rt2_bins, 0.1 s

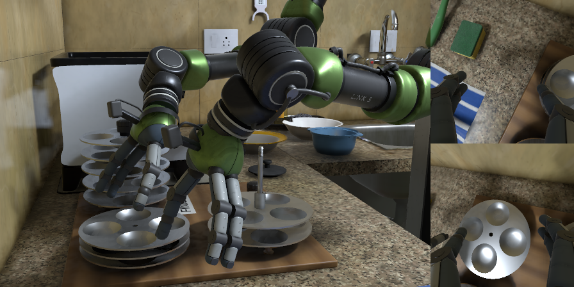R 700 136 947, 50 24 -83, 27 -96 -11, 123, tips 0 -71 146, 12 69 147, -12 69 147. L 637 328 941, 36 24 -90, 31 -94 -13, 120, tips 0 69 145, 12 -68 147, -12 -68 147. Camera 769 871 1188, -28 -93 -22, -96 29 0

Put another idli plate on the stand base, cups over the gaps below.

0 128 128 123 128 128 128 6 128 128 128 128 128 128 128 128 128 128 128 124 128 128 128 11 128 128 128 128 128 128 128 128 128
